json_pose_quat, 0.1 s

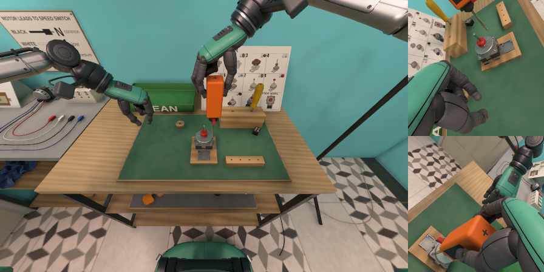R 478 -25 269, -2 1 -100, -17 98 1, 34, tips 25 21 124, 24 72 126, 7 69 125, -10 43 56, -22 42 51. L 486 200 154, 0 0 -100, -26 97 0, 7, tips 15 -31 125, 16 -62 126, 7 -44 74, -10 -40 66, -22 -39 60. Base. Head 0 39. Camera 150 0 452, 67 0 -74, 0 -100 0
{"right": {"position": [0.478, -0.025, 0.269], "rotation": [0.010, 0.087, -0.996, -0.005], "gripper": 0.034, "thumb": [0.025, 0.021, 0.124], "index": [0.024, 0.072, 0.126], "middle": [0.007, 0.069, 0.125], "ring": [-0.010, 0.043, 0.056], "little": [-0.022, 0.042, 0.051]}, "left": {"position": [0.486, 0.200, 0.154], "rotation": [0.000, -0.132, 0.991, -0.001], "gripper": 0.007, "thumb": [0.015, -0.031, 0.125], "index": [0.016, -0.062, 0.126], "middle": [0.007, -0.044, 0.074], "ring": [-0.010, -0.040, 0.066], "little": [-0.022, -0.039, 0.060]}, "base": [0.000, 0.000, 0.000], "head": [0.002, 0.682]}

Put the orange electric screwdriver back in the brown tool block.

{"right": {"position": [0.516, -0.048, 0.278], "rotation": [0.009, 0.059, -0.998, -0.005], "gripper": 0.019, "thumb": [0.025, 0.067, 0.103], "index": [0.021, 0.047, 0.117], "middle": [0.005, 0.048, 0.116], "little": [-0.021, 0.041, 0.052]}, "left": {"thumb": [0.015, -0.031, 0.124], "little": [-0.021, -0.039, 0.060]}}
